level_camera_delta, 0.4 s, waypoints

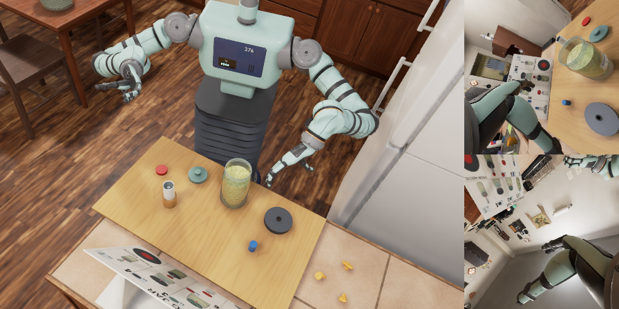R -247 603 676, -56 -23 -80, 83 -15 -54, 81, tips 13 -10 103, 18 89 104, 3 90 105. L 240 773 560, 13 95 -30, 91 0 41, 81, tips 11 31 89, 18 -110 90, 3 -111 91. Base. Camera 1930, 7 77 63, 100 -10 0

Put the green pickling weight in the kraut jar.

R602592492567472452500t500500500i500500500 L500500500t500500500i500499500 B500500500
